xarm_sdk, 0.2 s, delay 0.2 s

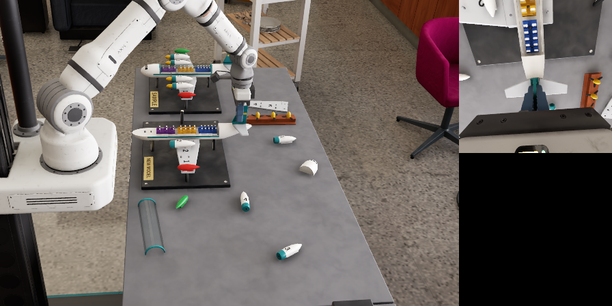R 563 300 142, 0 0 -100, 1 100 0, 5. Base. Camera 288 -1293 1073, 13 82 -55, 99 -12 5
arm.set_servo_cartesian([563.5, 300.2, 142.1, 179.9, 0.1, 179.5])
arm.set_gripper_position(39)
base.move(0.0, 0.0, 0.0)

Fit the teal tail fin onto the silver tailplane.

arm.set_servo_cartesian([564.5, 300.3, 125.5, 179.9, 0.1, 179.5])
arm.set_gripper_position(0)
